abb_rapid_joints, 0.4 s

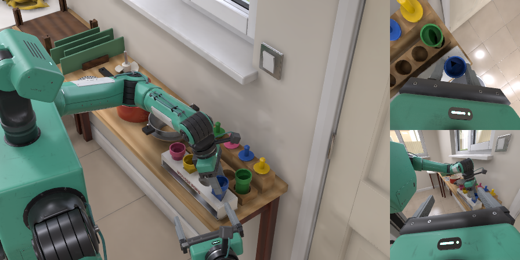R joints 6 30 30 132 -59 87 -39, 381 -262 288, 16 98 -7, 98 -15 9, 110. L joints 69 20 -73 109 60 -90 47, 548 -29 105, 26 -21 -94, -58 -82 2, 50. Torso joints 586. Camera 18 -1002 1238, 32 69 -64, 91 -42 0
T_ROB_R: MoveAbsJ [5.8,30.0,29.5,131.8,-58.8,87.2,-39.4], vmax, fine, tool0;
T_ROB_R: g_MoveTo 110.0;
T_ROB_L: MoveAbsJ [69.3,20.4,-73.4,108.6,60.2,-89.9,46.6], vmax, fine, tool0;
T_ROB_L: g_MoveTo 50.3;
Set_torso [586.2];

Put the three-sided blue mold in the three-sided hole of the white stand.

T_ROB_L: MoveAbsJ [67.7,20.7,-74.4,108.2,58.3,-88.4,46.2], vmax, fine, tool0;
T_ROB_L: g_MoveTo 47.2;
